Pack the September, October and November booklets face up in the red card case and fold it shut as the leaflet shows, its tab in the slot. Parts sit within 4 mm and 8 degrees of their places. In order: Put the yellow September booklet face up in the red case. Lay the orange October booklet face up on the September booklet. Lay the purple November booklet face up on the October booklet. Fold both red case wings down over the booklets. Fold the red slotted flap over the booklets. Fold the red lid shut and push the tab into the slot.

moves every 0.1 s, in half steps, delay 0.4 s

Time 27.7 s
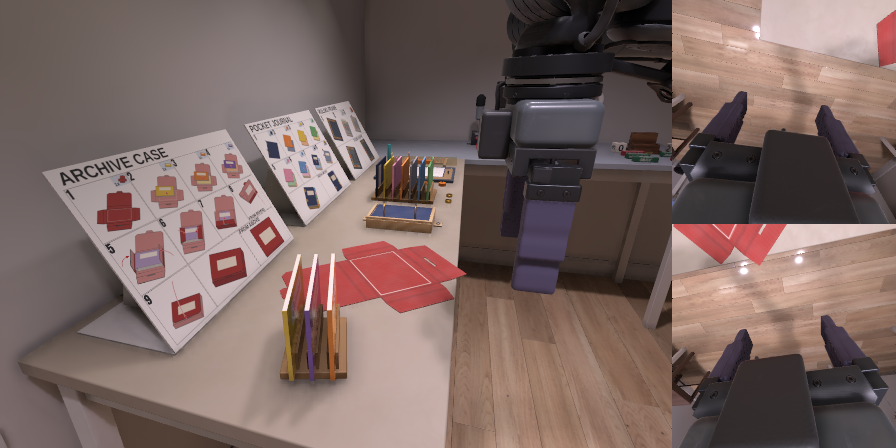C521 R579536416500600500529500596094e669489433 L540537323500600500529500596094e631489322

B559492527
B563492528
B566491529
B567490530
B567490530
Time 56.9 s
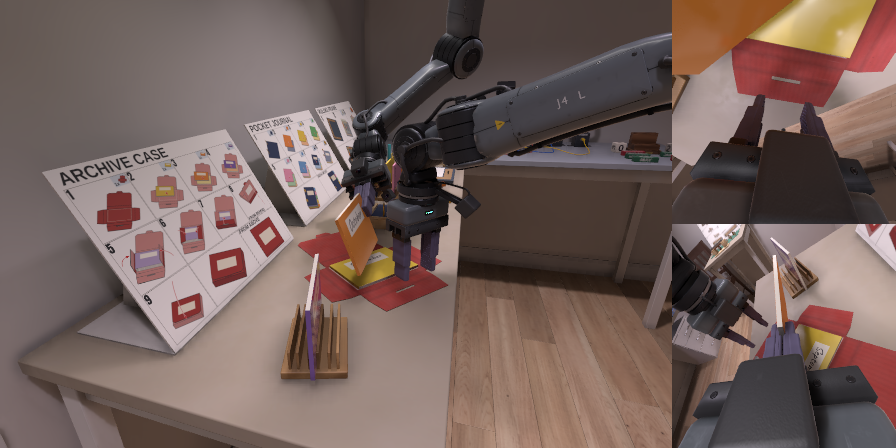C521 R516561421484537408414540531005e582488502 L535580392500600500585500553050e593492331

R535500547495522473500
R531500540497522472500
R527500533494522471500
R521500523494522471500
R514502512494522471500e536496478 L495500499
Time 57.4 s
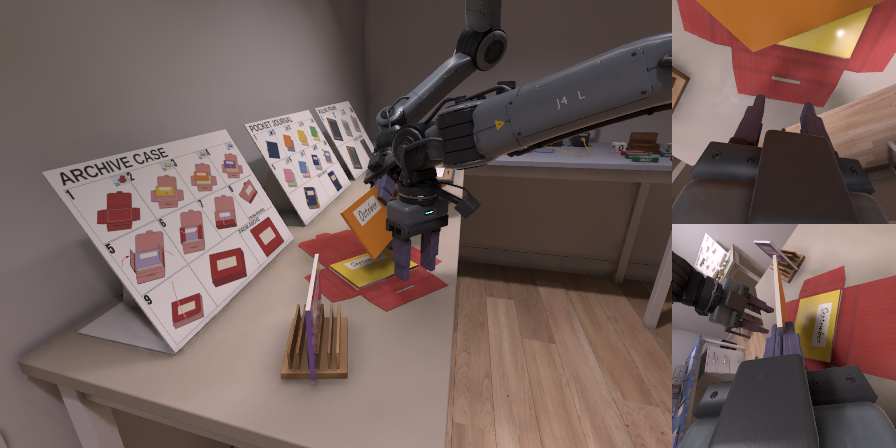C521 R527561436474539412440565546005e598483506 L535580392500600500585500553050e593492331

R505502501495522473500 L465500500
R499500491495522473500 L436500502
R492502486495522473500 L420498504
R491502482495522473500 L422498503
R492502479494522471500 L421498501
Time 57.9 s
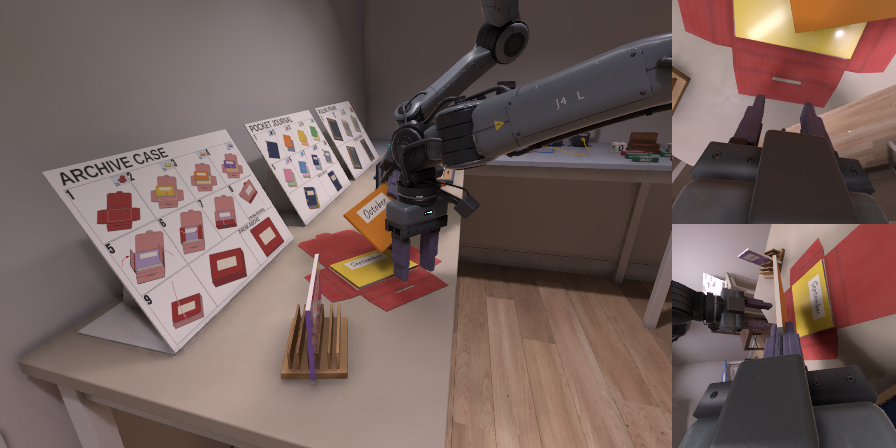C521 R532561440468543416468579552005e608481503 L532580392500600500585500553050e592492332

R492500479496522470500 L420498504
R490502480497522472500 L423500504
R493502481495522473500 L431504506
R495502480494522471500 L452512513
R492500479494522471500 L470522523
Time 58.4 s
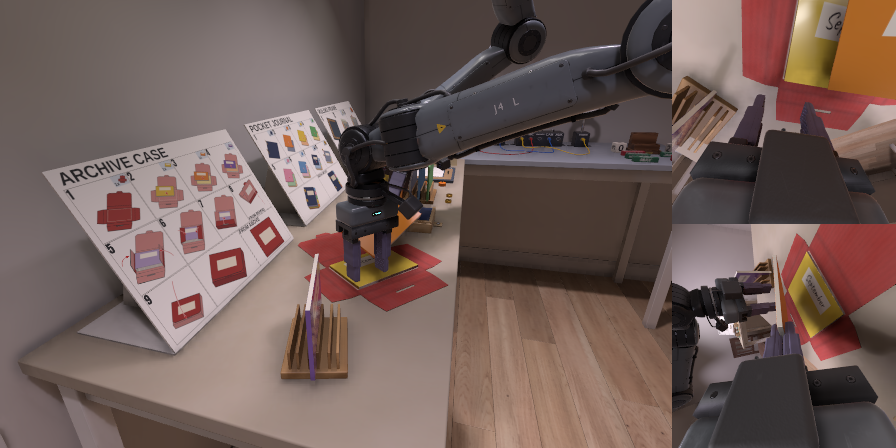C521 R529562435463549421503585552005e613482494 L510579393500600500585500553050e579494343

R493502481495522473500 L483528526
R493502481495522473500 L488530531
R493502481495522473500 L491532531
R493502481496520474500 L490528530
R496500489497512483500 L494516518
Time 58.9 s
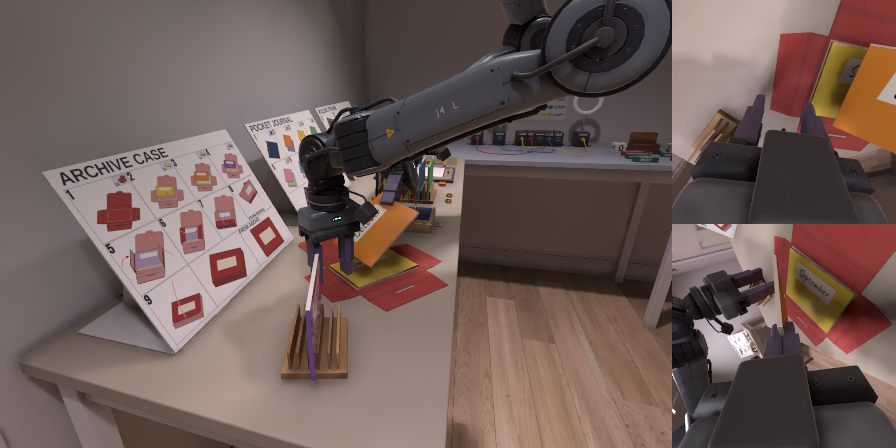C521 R527562429462557428540581543005e616482484 L498585398500600500585500553050e567494350

hold
hold
hold
R490510495
R481520488
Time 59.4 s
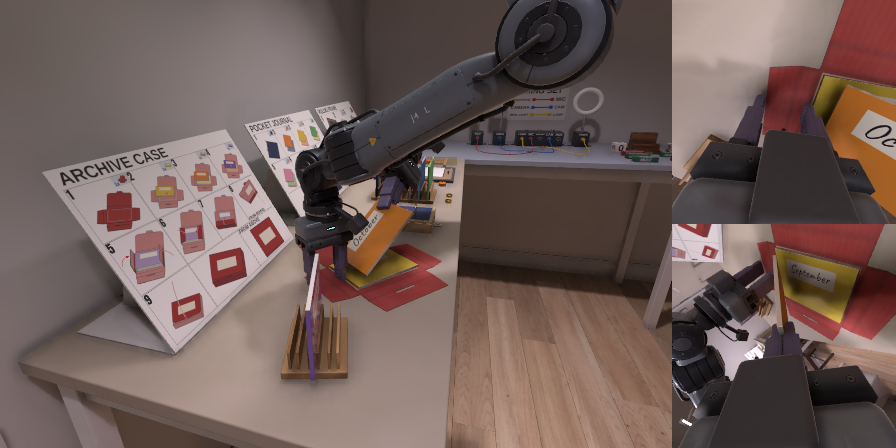C521 R526563426463561431557574535005e617483478 L496590403500600500585500553050e560492356

R481518488
R490510495502500499529
R496504498
hold
hold
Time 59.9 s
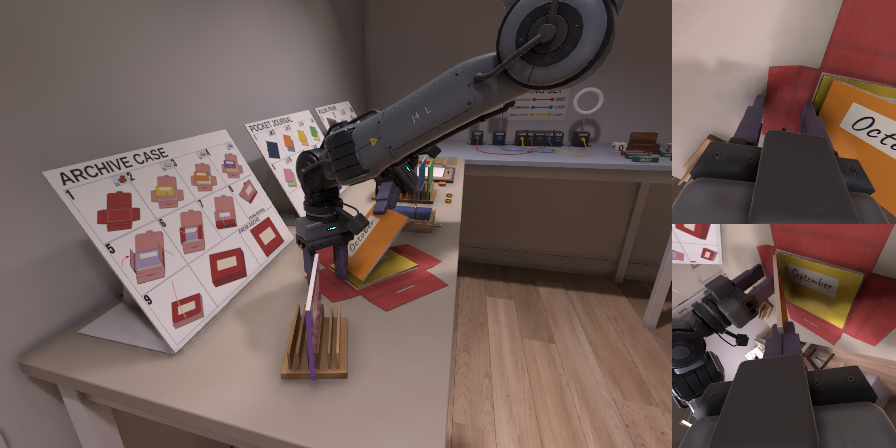C521 R523566424463561431557574535005e613485477 L496589403500600500585500553050e561492356

hold
hold
R503504501
R510522505504500495500
R518542510507500489500
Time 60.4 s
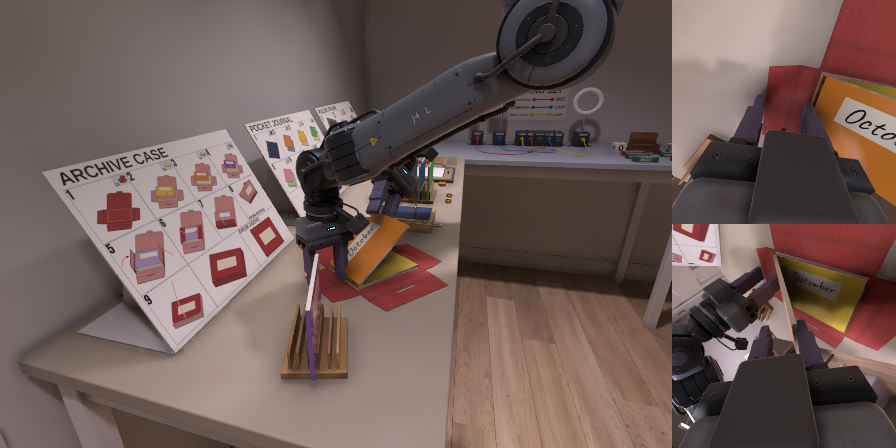C521 R522566424463562431557574536034e613485477 L496589403500600500585500553050e561492356

R519550512508500486500
R516548511507500489500
R515544510506500491500
R515538510503500493500
R516526511
R516514511
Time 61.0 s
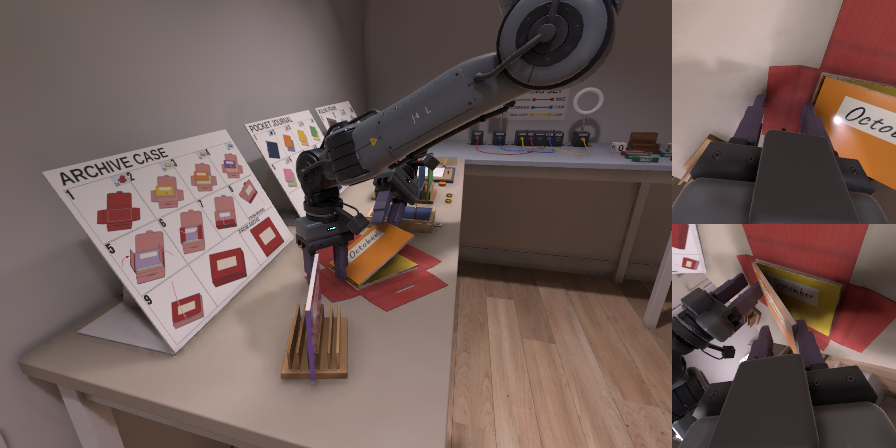C521 R526575426468568434563568539034e610487477 L496589403500600500585500553050e561492356

R517504509
R511498507
R506498506
hold
hold
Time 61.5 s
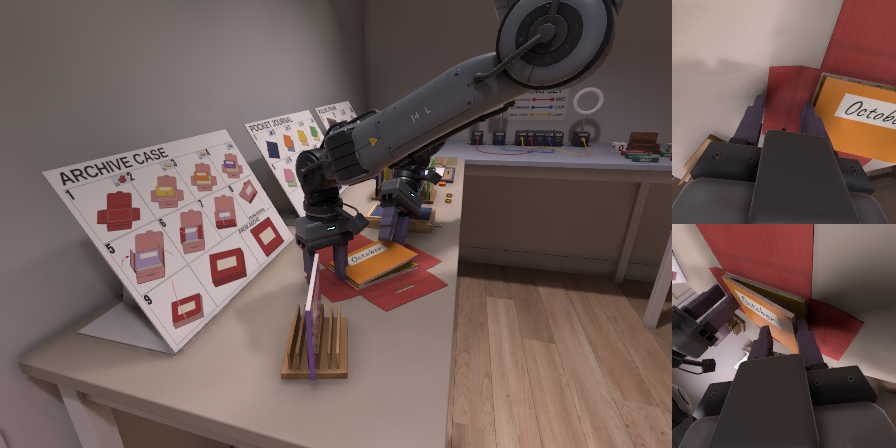C521 R530583429470570435565564540034e610487478 L496589403500600500585500553050e561492356

hold
R503480498501496506500 L506484480
R504462495501490513500 L515468458
R498468485502484520500 L525466452
R482482478503480524497 L530470461
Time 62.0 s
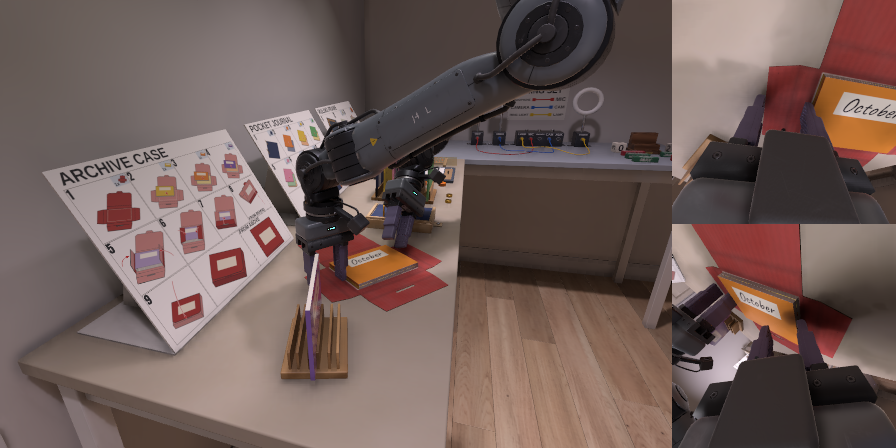C521 R532582430470570435565565541034e610486479 L496589403500600500585500553050e561492356

R476486475502478527500 L539478472
R480488475502478527500 L552488478
R480488475502480527496 L562494486
R476490472502478527500 L563496488
R476490472502478527496 L564496490
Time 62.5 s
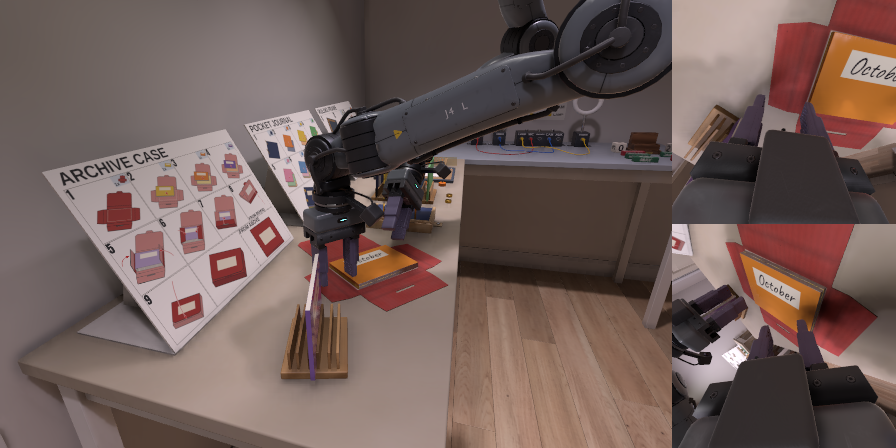C521 R529575425467565431541575551031e612485481 L505581392500600500585500553050e574494346

R475490473502478527500 L564498490e550494475
R479492473503478528495 L564498490
R478490471501478529500 L560498492
R478490471500478528500 L536498494
R476492472502478527500 L511500498
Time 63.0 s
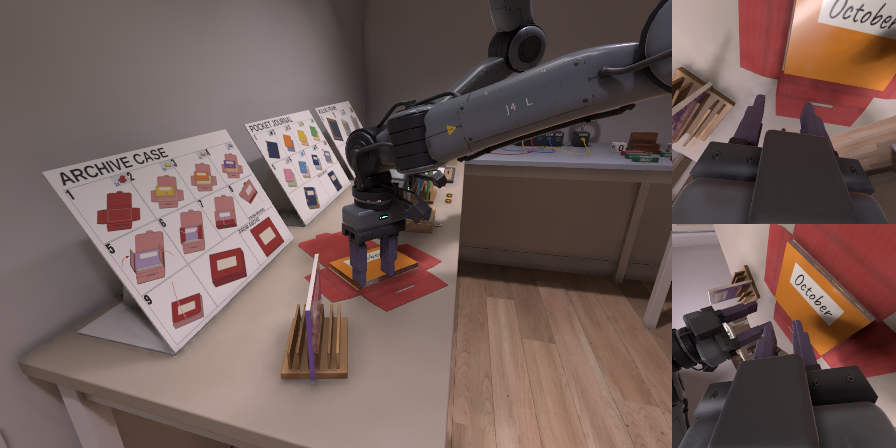C521 R523573418466559426513580558024e605488483 L521580389500600500585500553050e588493337

R476492475502478527500
R477492474502478527500
R479492473503478528500
R480492470503478528500
R479494473502478527500
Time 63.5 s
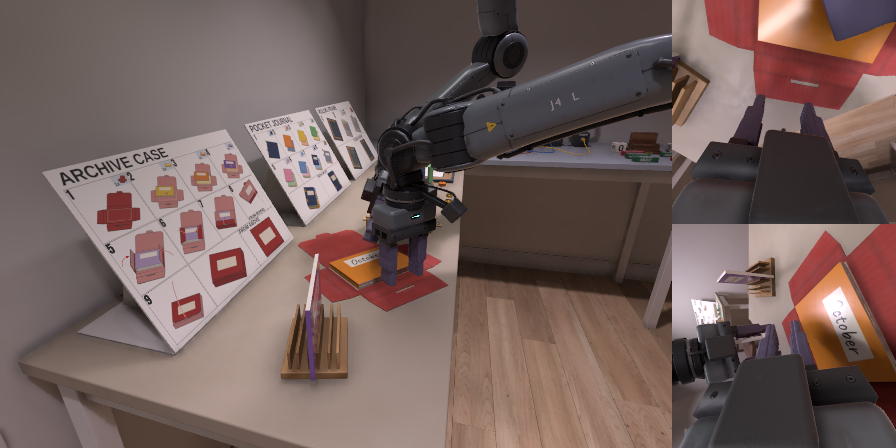C521 R516570410468550419475577558019e596491485 L529580388500600500585500553050e593492333

R479494473502476527500
R477496474502476527500
R479496473502478527500
R479496473502478527500
R481496472502478527500
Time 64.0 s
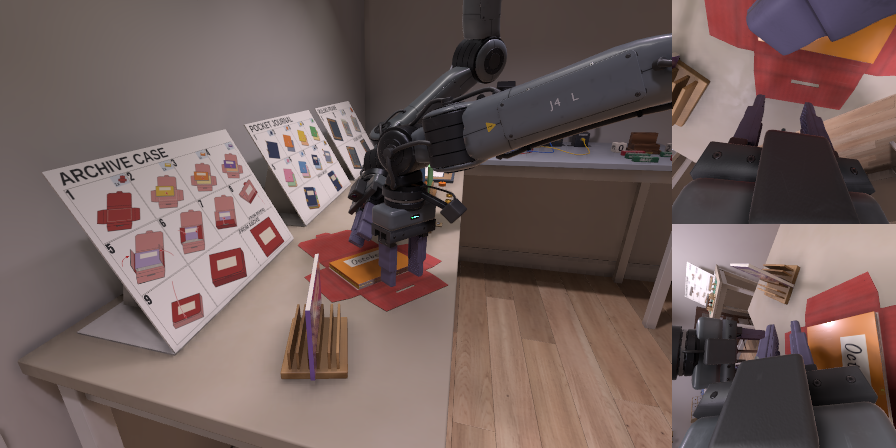C521 R511568402473545415446566552019e584493486 L529580388500600500585500553050e593492333

R479496473503478528500
R479498473503478528500
R479498473502478527500
R479496473502478527500
R479496473502478527500
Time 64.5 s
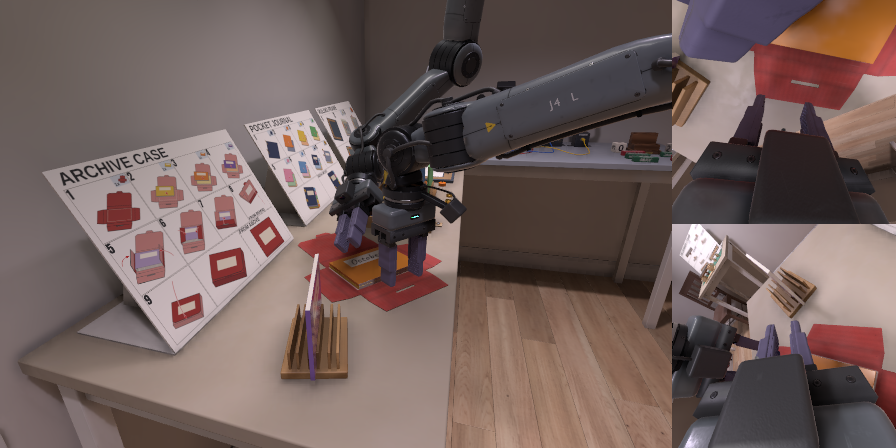C521 R505567395481540411421547538019e570493485 L529580388500600500585500553050e593492333

R479498473502478527500
R479498473503478528500
R481498472503478528500
R482498474504478526500
R481498476503480524500
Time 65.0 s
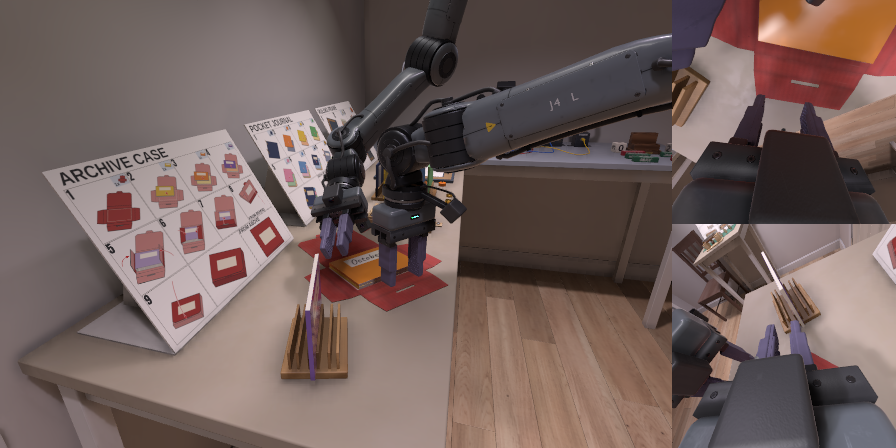C521 R499567387490538408405523520019e555492481 L529580388500600500585500553050e593492333

R487500487502488515500
R496500498501496506500
R503502501
hold
R500500496
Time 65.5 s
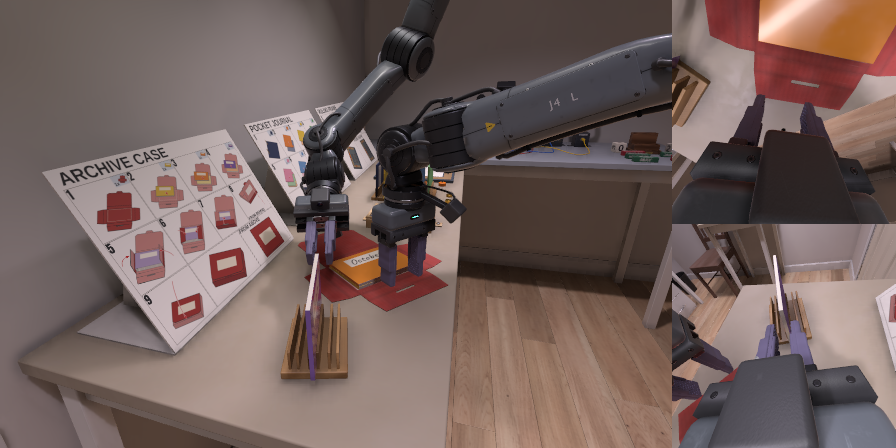C521 R494566381498539408400500503019e542488475 L529580388500600500585500553050e593492333

R501504486
R500512472
R498514466499500498500
R499512468499500498496
R499510475
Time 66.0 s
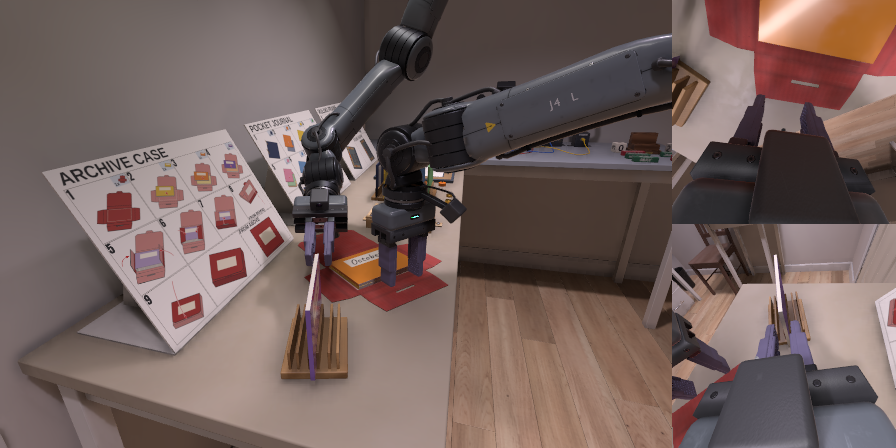C521 R494567380498539408400500502019e542488474 L529580388500600500585500553050e593492333

R500508481500500500496
R499504491501500502496
hold
R501502502500500500497
hold
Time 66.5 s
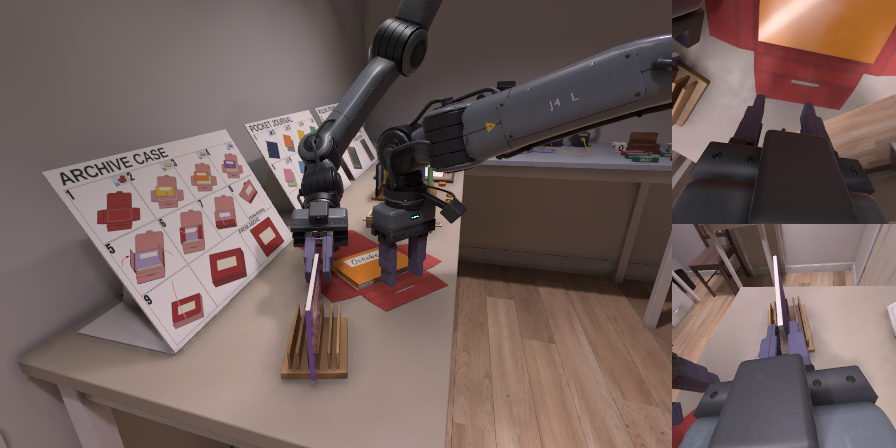C521 R494570372498539408400500502015e537485463 L529580388500600500585500553050e593492333

R499498498500500500497
R500500500
R501496502
R500478512
R500460528
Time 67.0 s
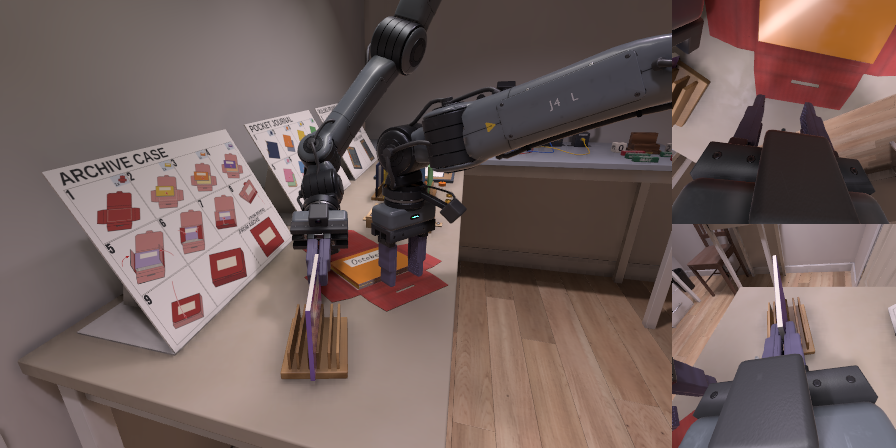C521 R494570372498539408400500502005e537485463 L529580388500600500585500553050e593492333

R501462548501502497505
R505470558499502494500
R506478557498506492500
R509482553496510489500
R512488547494514483500
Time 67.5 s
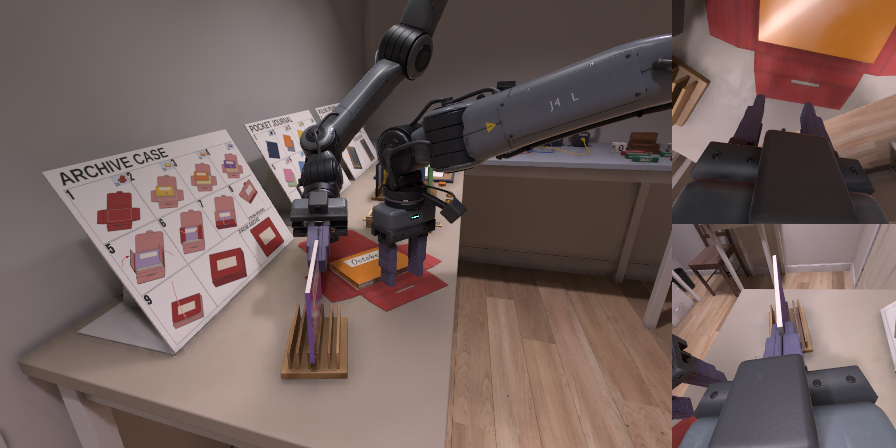C521 R494563379498540408400501503005e544489474 L529580388500600500585500553050e593492333

R512490539497516479500
R516490530496518474500
R516490523495522473500e555508509
R517490520495522473500e557508505
R519490519494522471500
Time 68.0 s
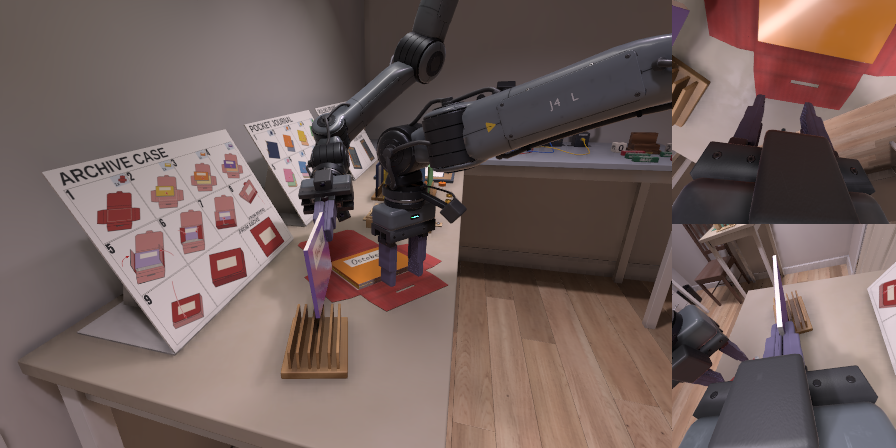C521 R497559392493538408403517515005e555490487 L529580388500600500585500553050e593492333

R518492522494522471500
R517490520495522473500
R517490520495522473500
R517490520495522473500
R517492520495522473500
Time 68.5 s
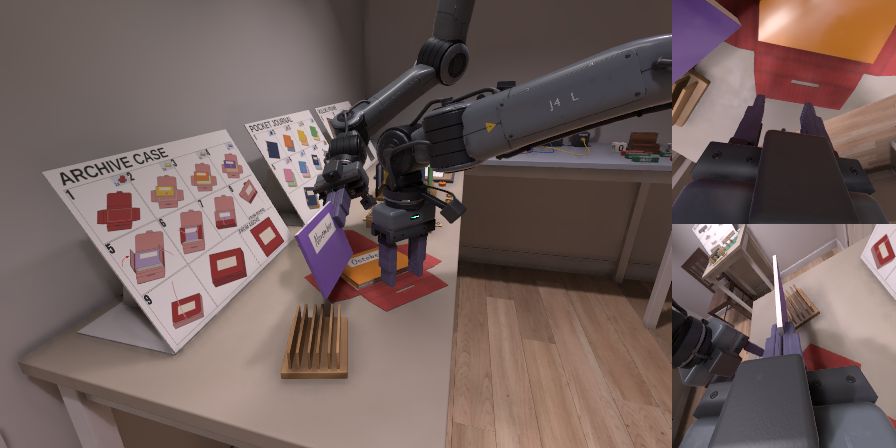C521 R502556398484537409416544533005e570492490 L529580388500600500585500553050e593492333

R517492520494522471500
R518494522494522471500
R518494522495522473500
R517498520495522473500
R517500520494522471500
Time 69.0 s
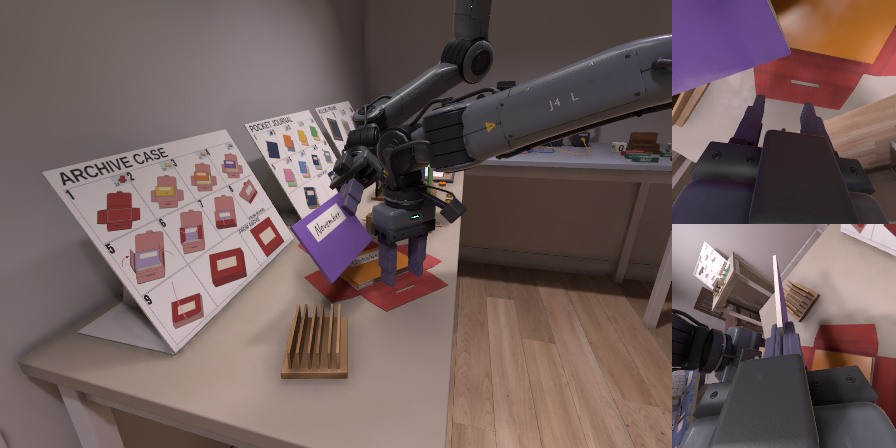C521 R507554404475539412441566546005e584491491 L529580388500600500585500553050e593492333

R517502520494522471500
R520506521495522473500
R520508521495522473500
R518510522495522473500
R518510522495522473500
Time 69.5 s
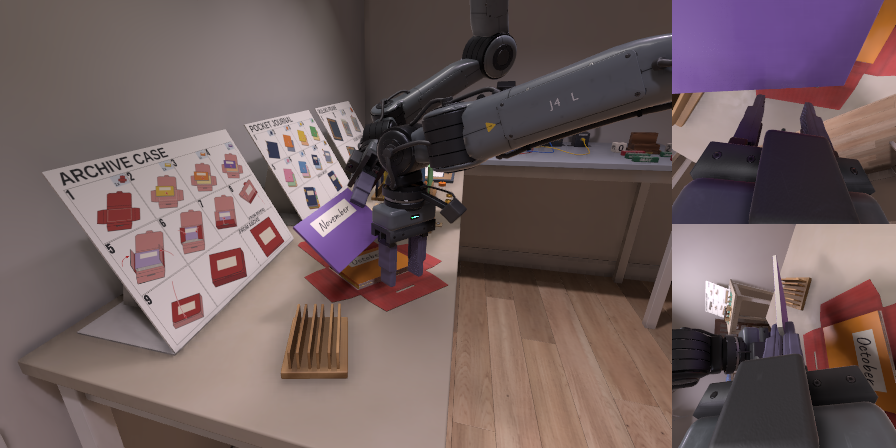C521 R512554410468544416472580553005e596490489 L529580388500600500585500553050e593492333

R518510522495522473500
R520508521496522470500
R520510521496522470500 L495500499
R520510521495522473500 L466504497
R519510524495522473500 L434510495
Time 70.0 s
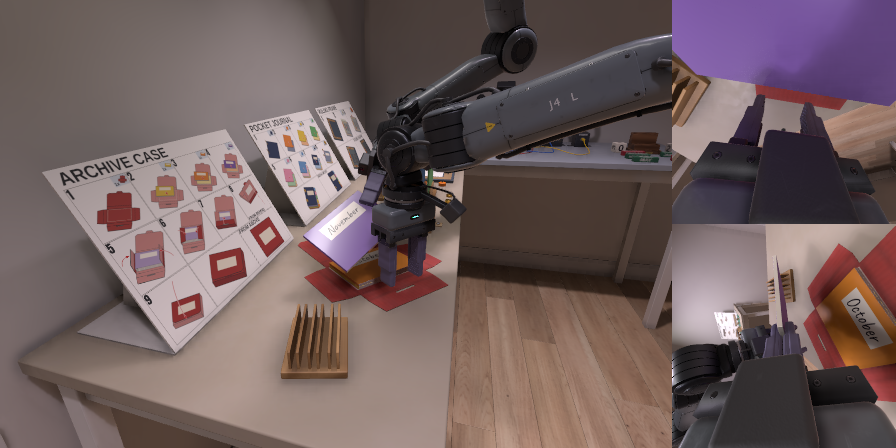C521 R517557417463550422506585552005e606487487 L529580388500600500585500553050e593492333

R517508525495522473500 L418510496
R518508522495522473500 L419512493
R521510520496522470500 L420512492
R519508519495520473500 L425510496
R510506513498512485500 L439510507
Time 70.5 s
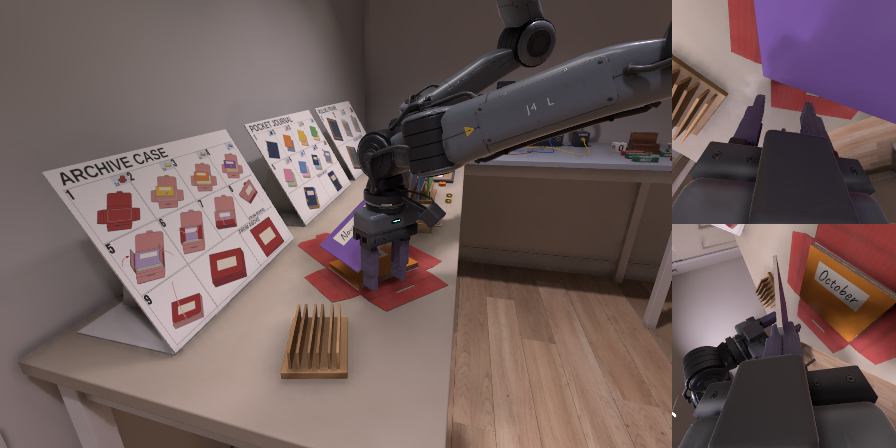C521 R523559423462557428540581543005e614484484 L515582387500600500585500553050e586494339

L456512517
R502500499 L474514530
L490514541
L496512544
L495512545
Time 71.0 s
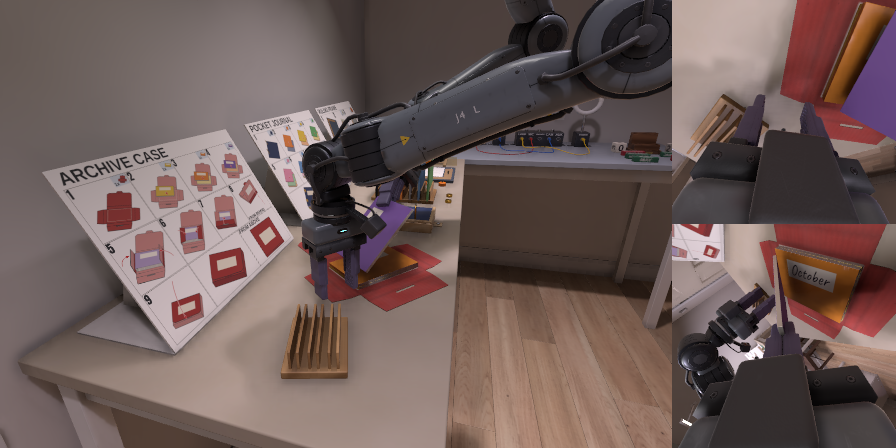C521 R526561426463562431557574535005e617482481 L499585388500600500585500553050e571494346

L494514544
L495512543
L498506524
L500502507
hold
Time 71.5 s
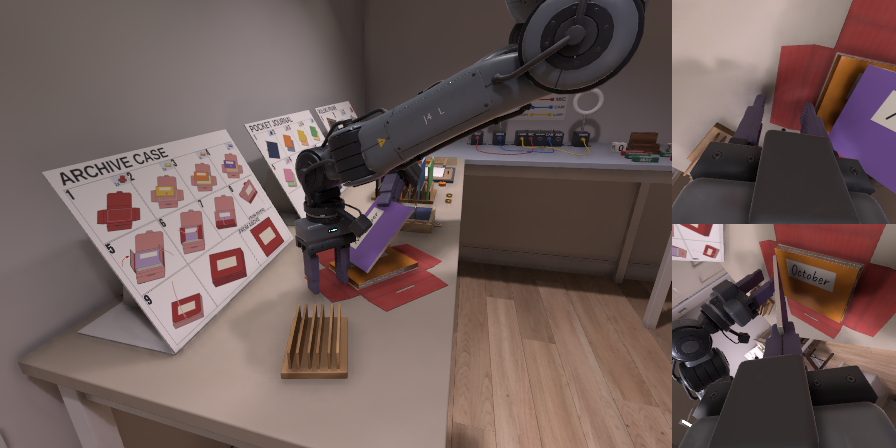C521 R526561426463562431557574536005e617482481 L496589400500600500585500553050e563493354

L500500500
R498502501
R490510495
R482518490
R482516490500502500500
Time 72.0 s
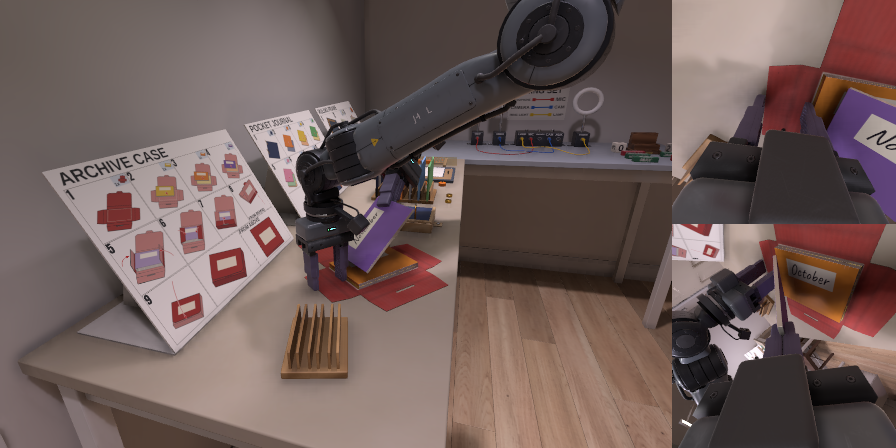C521 R526561426463562431557574536005e617482481 L496590403500600500585500553050e561492356

R490510495500502500529
R496504498
hold
hold
R500500500
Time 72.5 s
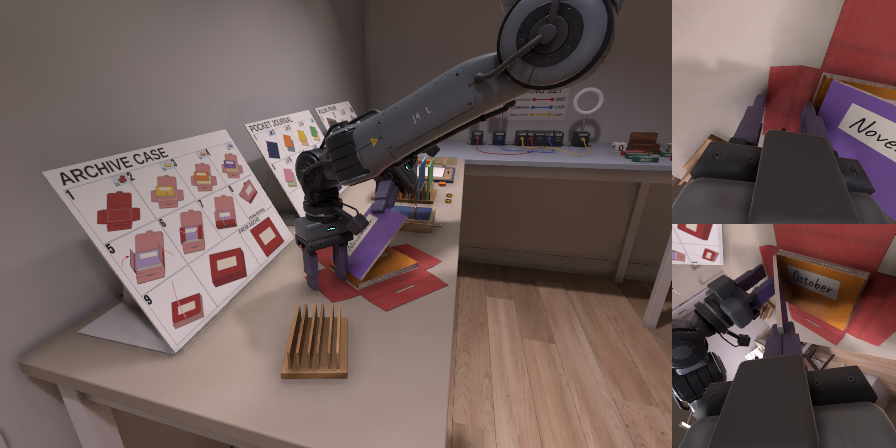C521 R523565424462562431557574535005e614484480 L496590403500600500585500553050e561492356

hold
hold
hold
R501504502
R509522506503500493500
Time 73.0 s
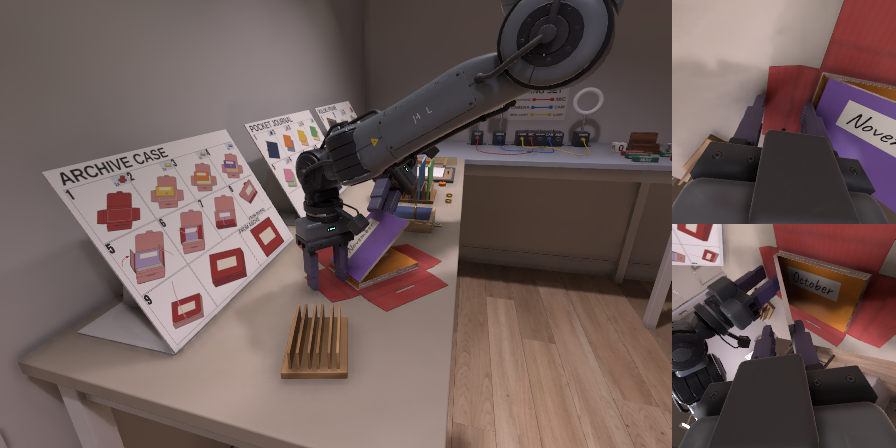C521 R523565424462562431557574535034e614485480 L496590403500600500585500553050e561492356

R516542511506498487500
R518550510508498486500
R516550511509500488500
R517544509506500491500
R517536509503500493500
R516526511
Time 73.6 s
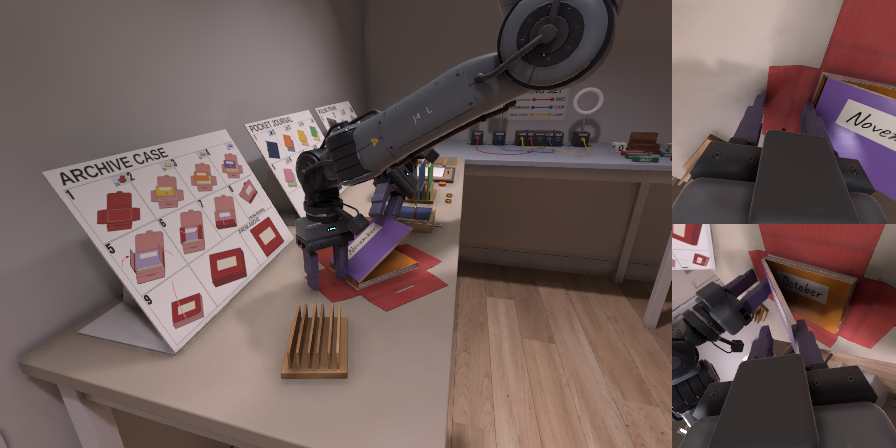C521 R525572426467567433562568538034e611486480 L496590403500600500585500553050e561492356

R516514511
R515504510
R511498507
R507498503
hold
